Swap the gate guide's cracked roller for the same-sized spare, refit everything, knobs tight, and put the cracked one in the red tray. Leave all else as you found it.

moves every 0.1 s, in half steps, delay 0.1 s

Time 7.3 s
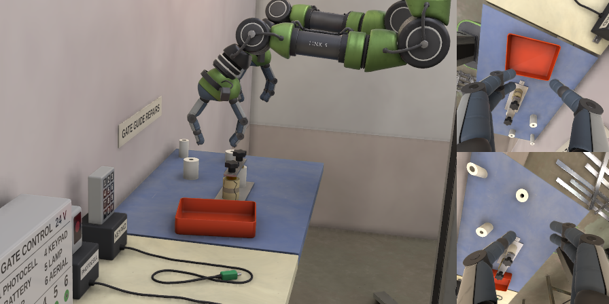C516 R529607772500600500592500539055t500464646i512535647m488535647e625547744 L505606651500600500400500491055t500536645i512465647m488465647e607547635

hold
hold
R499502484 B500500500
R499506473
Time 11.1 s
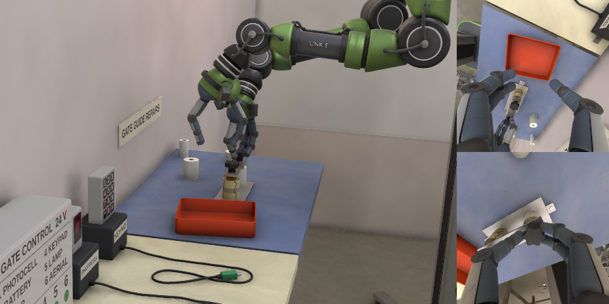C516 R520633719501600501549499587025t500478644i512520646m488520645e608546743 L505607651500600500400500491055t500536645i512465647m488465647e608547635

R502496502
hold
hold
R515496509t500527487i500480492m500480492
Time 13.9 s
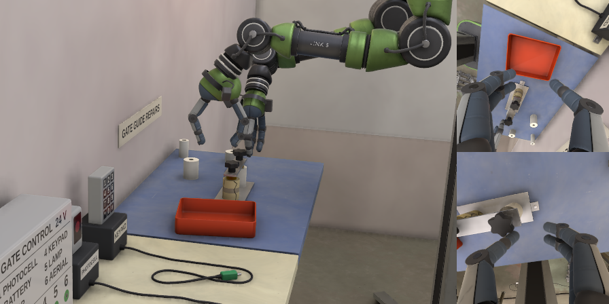C516 R528633730500600500529500596035t500473644i512525646m488525646e614546745 L506606651500600500400500491055t500536645i512465647m488465647e607547635

R440498503t500501500
R453500479t500498501
R467500461t500496501
R489498453t500494502
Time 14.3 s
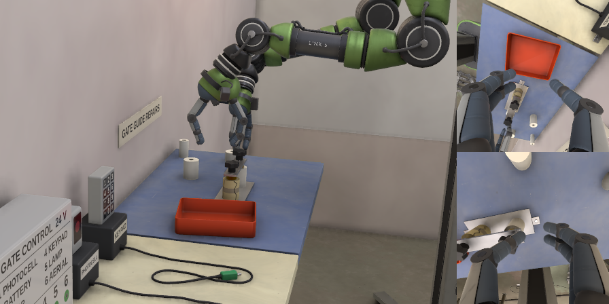C516 R518633731500600500530500595028t500480643i512525646m488525646e605545746 L505607651500600500400500491055t500536645i512465647m488465647e607547636

R508498449t500492502
R520500447t500490502
R528502448t500498503i500498501m500497501
R531504463t500497501i500492501
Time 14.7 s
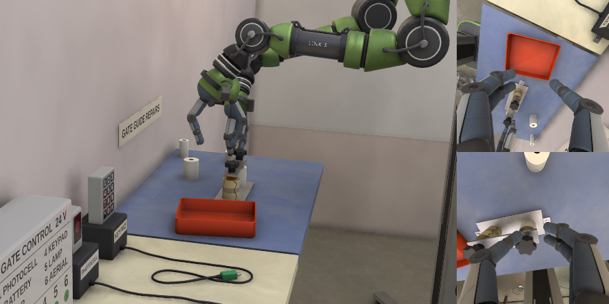C516 R517632723499600500531500595036t500472645i512525646m488525646e603545744 L505607651500600500400500491055t500536645i512465647m488465647e608547635

R516500481500492500500t500499501i500497501m500496501
R505498495500470500500t500497500i500496500m500495500
R500498500500440500500t500501500i500499500m500499500
R500500502500406500500t500515496i500489497m500491497
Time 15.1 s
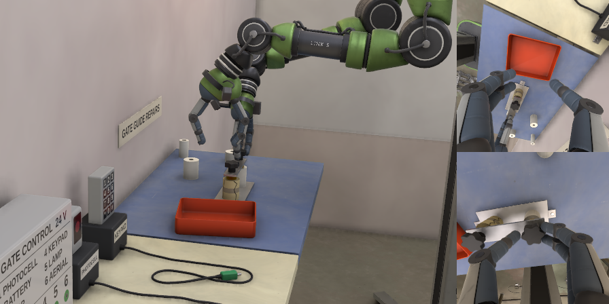C516 R520633720500600501523499597033t500471646i512521647m488520647e605545743 L506606651500600500400500491055t500536645i512465647m488465647e608547635

R500498500498378500500t500528489i500480492m500482492
R502498498498362500500t500533484i500474488m500476489
R502496498500354498500
R502496500500352498500t500531485i500473488m500477490
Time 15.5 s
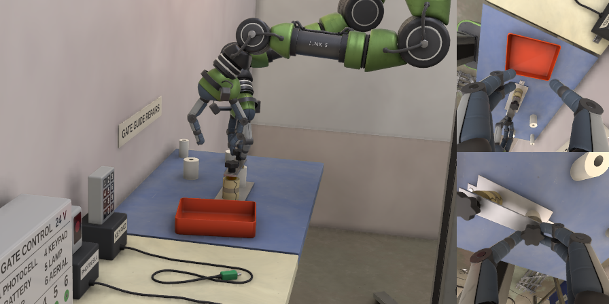C516 R520633720499600500458499591024t500477644i512519646m488517645e594542743 L505607651500600500400500491055t500536645i512465647m488465647e607547635

R502496500500352498500
R502496500500352498500
R502494500500352498500
R502494500500352498500
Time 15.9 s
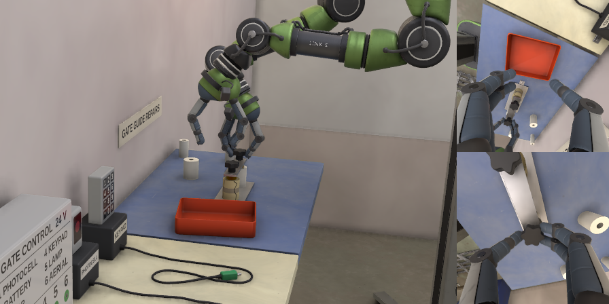C516 R520633720499600500405499530024t500477644i512519646m488517645e580537738 L505607651500600500400500491055t500536645i512465647m488465647e608547635

R502494500500352498500
R504496501502352498500
R504496501502352498500
R504496501502352500500
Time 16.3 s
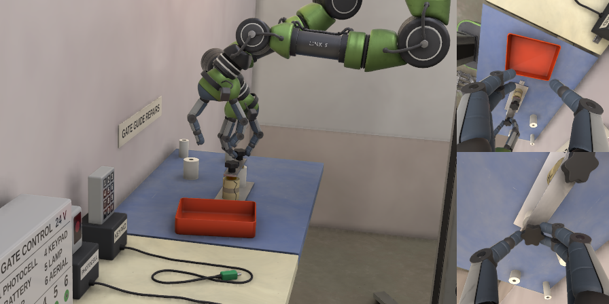C516 R520633720500600499414499449024t500477644i512519646m488517645e577534733 L505607651500600500400500491055t500536645i512465647m488465647e608547635

R504496501502352500500
R504496501502350500500
R504496503502350500500
R504496503502350500500
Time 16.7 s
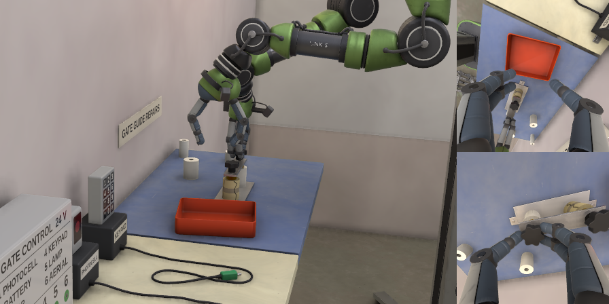C516 R520633720501600499479499402024t500477644i512519646m488517645e587539731 L505607651500600500400500491055t500536645i512465647m488465647e608547635

R504496503502352502500
R504494503502352502500
R504494503501352504500
R504494503499356504500
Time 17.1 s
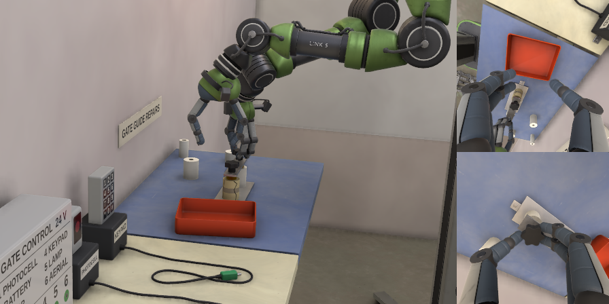C516 R520633719502600499558498419024t500477644i512519646m488517645e601544736 L505607651500600500400500491055t500536645i512465647m488465647e608547635

R504492503499362504500
R502492502499376504500
R501490504499392504500
R501490504499424506500
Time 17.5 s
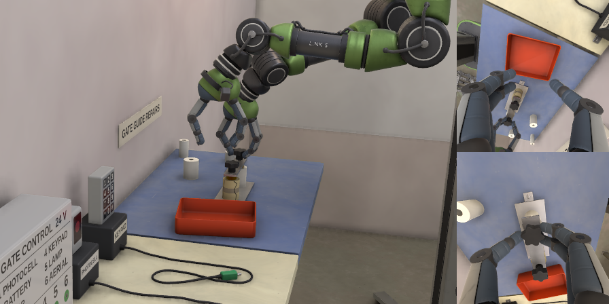C516 R520633719502600500598498481024t500477644i512519646m488517645e612546741 L505607651500600500400500491055t500536645i512465647m488465647e608547635

R499490504499456506500
hold
hold
hold
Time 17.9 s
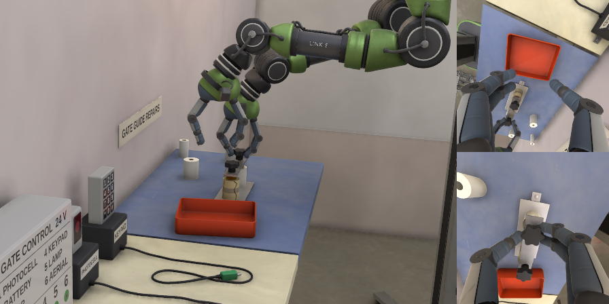C516 R520633719501600501600499508024t500477644i512519646m488517645e615547743 L505607651500600500400500491055t500536645i512465647m488465647e608547635

hold
R499494504498502502500t500521492i500481493m500485494
R499496504t500505499i500495499m500496499
Rt500499500i500501500m500501500
R499496504500506502500t500498500i500502500m500502500
R502498502500528502500t500497500i500503500m500503500
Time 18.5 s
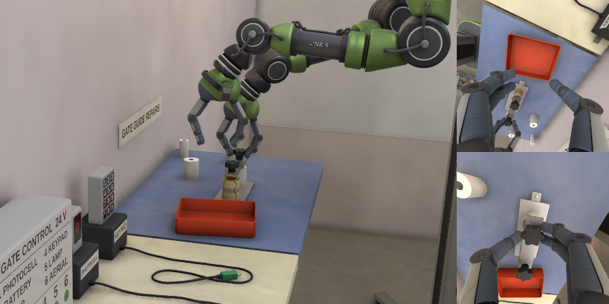C516 R520633719501600500600499507027t500475645i512520647m488519646e615547743 L505607651500600500400500491055t500536645i512465647m488465647e607547635

R502498502500556500500t500495500i500506500m500506500
R502498500500588500500t500492500i500509500m500511500
R500498500500610502500t500493501
R500498500502628502500t500498501m500505501
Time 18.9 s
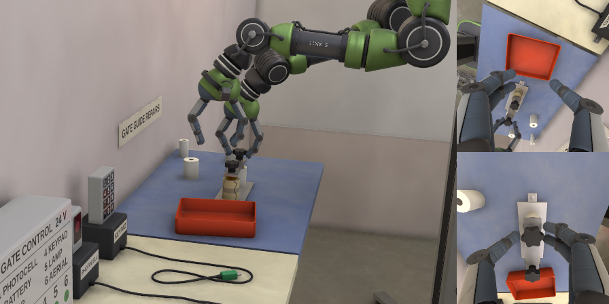C516 R520633720501600500599499483039t500469645i512526647m488525646e614546742 L505607651500600500400500491055t500536645i512465647m488465647e607547636

R498496500502638502500t500501501i500502500
R498496500502646502500t500502500
R500496500502648502500
R502498500502648500500
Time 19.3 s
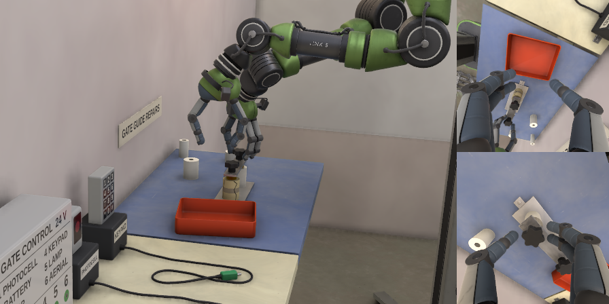C516 R520632720501600500561499421046t500467646i512530647m488531647e604545737 L505607651500600500400500491055t500536645i512465647m488465647e607547635

R502498500500648500500
R502498500500648498500
R504498501500648498500
R504496501500648498500
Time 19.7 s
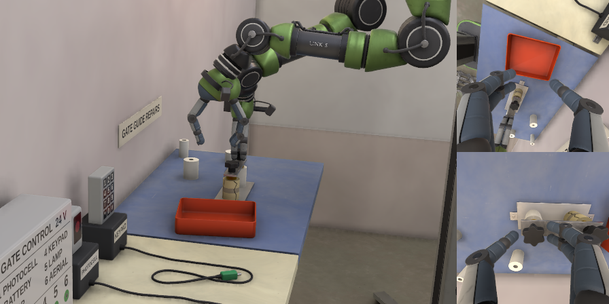C516 R520633720499600500482500402046t500468645i512530647m488531647e590540732 L505607651500600500400500491055t500536645i512465647m488465647e607547635

R504498501498648498500
R502498500498648500500
R504498501498648498500
R504498503500648498500
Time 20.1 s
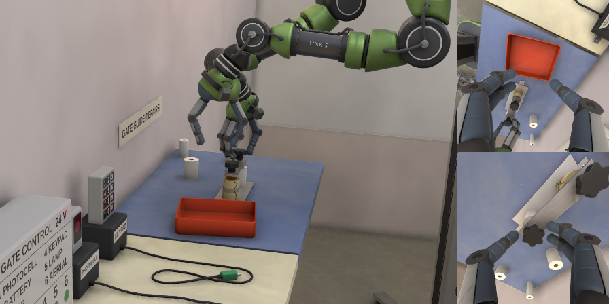C516 R520633720499600500415499447046t500468645i512530647m488531647e578535732 L505607651500600500400500491055t500536645i512465647m488465647e608547635

R502496502500648498500
R502498500500648500500
R502498500498648500500
R504498499498648500500
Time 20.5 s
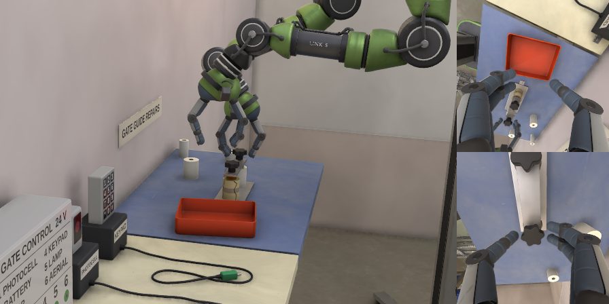C516 R520632720500600501404499528046t500468645i512530647m488531647e578535737 L505607651500600500400500491055t500536645i512465647m488465647e608547635

R504498501498648500500
R504498501498648500500
R504498501500648502500
R502498500500648502500
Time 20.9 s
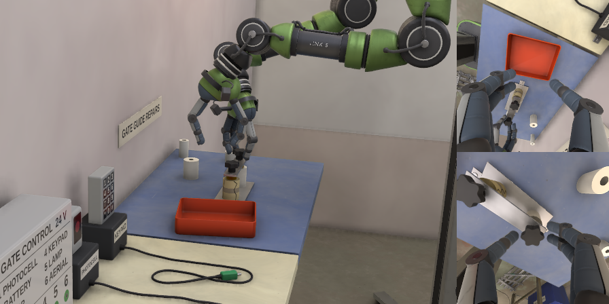C516 R520632720500600501456500590046t500468645i512530647m488531647e591541742 L505607651500600500400500491055t500536645i512465647m488465647e608547635

R502498498500648502500
R502498498500644502500
R502498498500638502500
R502498500500626502500
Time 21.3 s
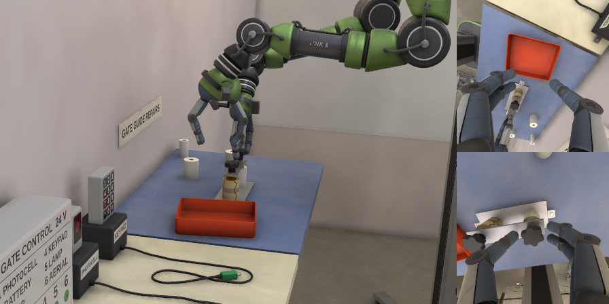C516 R520632720501600501537499593046t500468645i512530647m488531647e606545743 L505607651500600500400500491055t500536645i512465647m488465647e607547635

R500498500499612504500
R500498498499586504500t500507500i500492500m500491500
R500498498499552504500t500512500i500488500m500487500
R500498498500512502500t500512500i500488500m500488499
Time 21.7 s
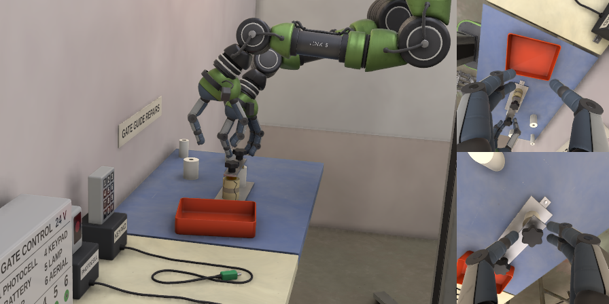C516 R520632720501600500586499550042t500469645i512529647m488529647e614547744 L505607651500600500400500491055t500536645i512465647m488465647e607547635

R500500498500472500500t500505500i500495500
R502500498500436500500t500505498i500496498m500494498
R502500500500406500500t500518493i500486495m500484495
R502500500500384500500t500530486i500477491m500475490
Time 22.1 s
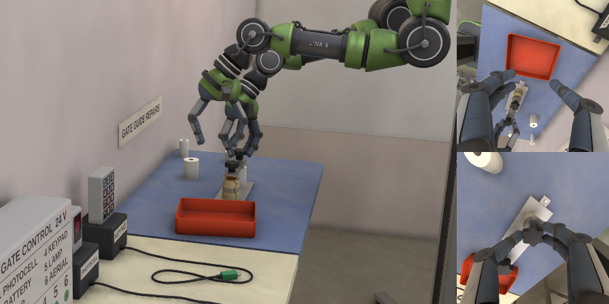C516 R520632720500600500584499555028t500476646i512522647m488522647e614546744 L505607651500600500400500491055t500536645i512465647m488465647e607547635

R502498498498372500500t500534482i500474489m500472488
R502498498498366500500
R504498499498366500500
R504498501498366500500t500529486i500478491m500475489
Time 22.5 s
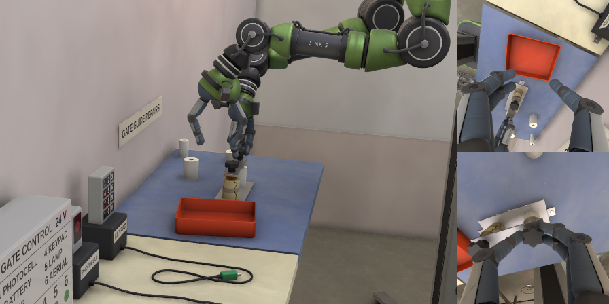C516 R520633720500600501532499595025t500478645i512519646m488521647e606545743 L505607651500600500400500491055t500536645i512465647m488465647e607547635

R504498501498366500500t500525489i500481493m500478491
R504498501498364500500t500528487i500479492m500475490
R506498501498364498500t500532484i500476490m500473488
R506498503500366498500t500529487i500479492m500476490
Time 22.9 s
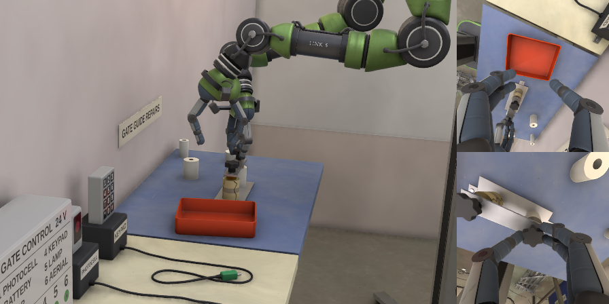C516 R520633719499600500458499591025t500478645i512519646m488520647e592542742 L505607651500600500400500491055t500536645i512465647m488465647e608547635

R504496503500366498500t500531484i500476490m500473488
R504498503500366498500t500533483i500475489m500472488
R504496503500366498500
R503496505500366498500
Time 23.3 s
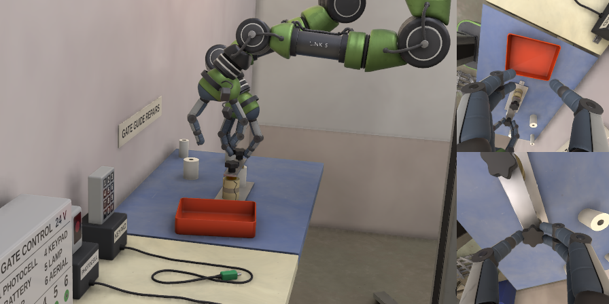C516 R520632719499600500407499536025t500478645i512519646m488520647e580536738 L505607651500600500400500491055t500536645i512465647m488465647e608547635

R503496505500366498500
R503496505500366498500t500530486i500477491m500474489
R501494504502366500500t500532483i500475489m500472487
R501494504502372500500
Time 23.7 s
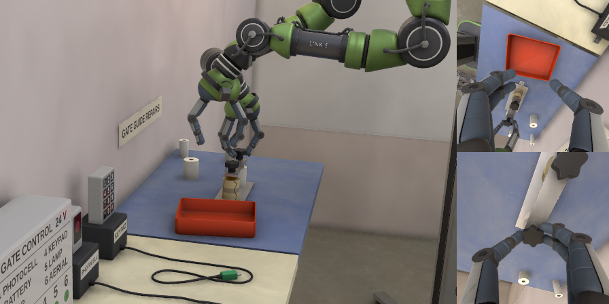C516 R520632719500600499407500462025t500478645i512519646m488520647e577534733 L505607651500600500400500491055t500536645i512465647m488465647e608547635

R501492504502386500500
R501492504502412500500
R501492504502446500500
hold
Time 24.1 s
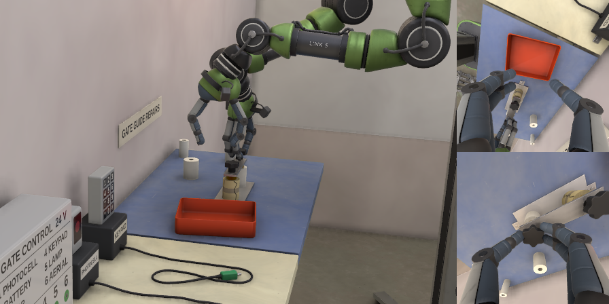C516 R520632720501600500450500414025t500479644i512520646m488521647e584537731 L505607651500600500400500491055t500536645i512465647m488465647e608547635

hold
hold
hold
R499494504500490502500
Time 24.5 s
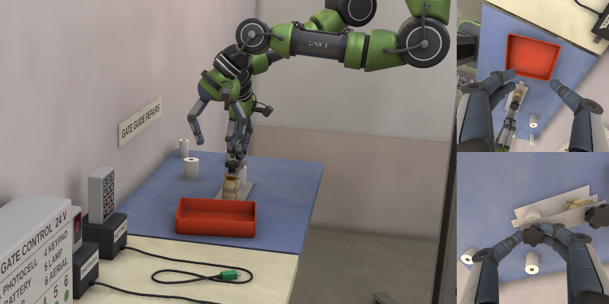C516 R520632720501600500460500408025t500479644i512520646m488521647e585538731 L505607651500600500400500491055t500536645i512465647m488465647e608547635

R499498504500476502500
R499498504500454502500
R499498504500436502500
R500498502500410502500
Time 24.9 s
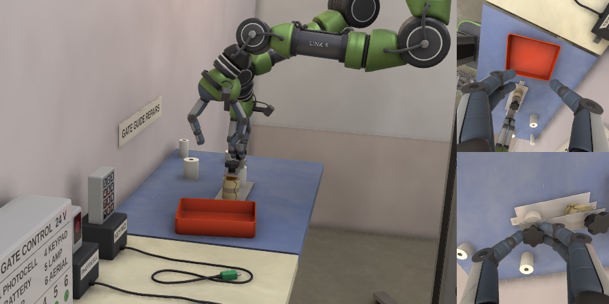C516 R520632720501600499474500403025t500479644i512520646m488521647e587539731 L505607651500600500400500491055t500536645i512465647m488465647e608547635

R500498502500390502500
R500496502502374502500
R500496502502368502500
R500496502502366502500
